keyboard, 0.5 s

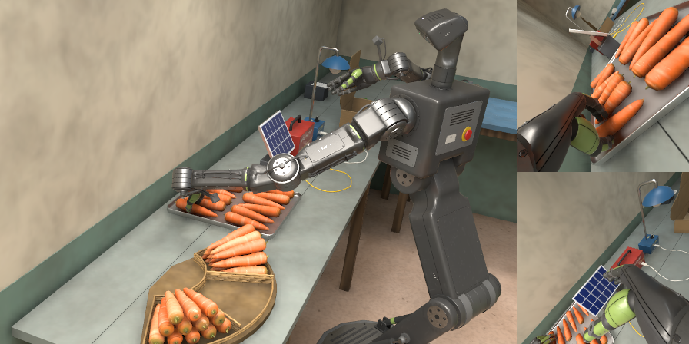R 322 527 1971, -82 49 -30, -21 24 95, 96, tips 15 -12 123, 21 106 124, 4 106 125, -13 107 122, -28 104 102. L -130 880 1676, -18 92 34, -38 26 -89, 34, tips 15 -22 124, 23 -71 125, 7 -71 125, -10 -40 66, -21 -39 59. Base. Camera 915, 4 41 91, 100 -9 0

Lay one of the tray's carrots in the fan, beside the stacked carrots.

L> a1 f6 w1 x10 thumb 0 -6 0 index 0 5 0 middle 0 5 0
